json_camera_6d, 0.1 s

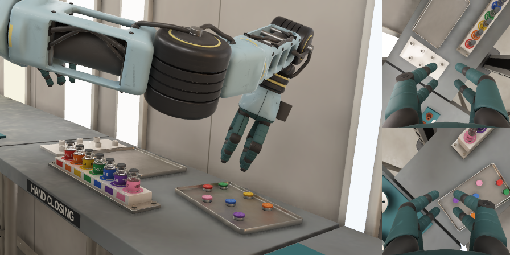R 79 52 846, -39 90 18, 7 -17 98, 25, tips 19 -20 130, 19 21 130, -19 21 130, -19 -21 130. L -342 -127 1248, 18 98 10, -26 15 -95, 32, tips 19 24 131, 19 -24 131, -19 -24 131, -19 24 131. Base. Camera 332, 7 -98 -18
{"right": {"position": [0.079, 0.052, 0.846], "rotation": [-0.920, -0.392, -0.004, 0.067, -0.167, 0.984], "gripper": 0.025, "thumb": [0.019, -0.020, 0.130], "index": [0.019, 0.021, 0.130], "middle": [-0.019, 0.021, 0.130], "ring": [-0.019, -0.021, 0.130]}, "left": {"position": [-0.342, -0.127, 1.248], "rotation": [0.947, -0.149, -0.285, -0.264, 0.149, -0.953], "gripper": 0.032, "thumb": [0.019, 0.024, 0.131], "index": [0.019, -0.024, 0.131], "middle": [-0.019, -0.024, 0.131], "ring": [-0.019, 0.024, 0.131]}, "base": [0.000, 0.000, 0.000]}

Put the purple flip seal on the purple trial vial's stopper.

{"right": {"position": [0.079, 0.092, 0.887], "rotation": [-0.855, -0.492, 0.162, 0.269, -0.154, 0.951], "gripper": 0.031, "thumb": [0.019, -0.023, 0.131], "index": [0.019, 0.024, 0.131], "middle": [-0.019, 0.024, 0.131], "ring": [-0.019, -0.024, 0.131]}, "left": {"position": [-0.342, -0.126, 1.248], "rotation": [0.947, -0.145, -0.285, -0.264, 0.150, -0.953], "gripper": 0.031, "thumb": [0.019, 0.024, 0.131], "index": [0.019, -0.024, 0.131], "middle": [-0.019, -0.024, 0.131], "ring": [-0.019, 0.024, 0.131]}, "base": [0.000, 0.000, 0.000]}
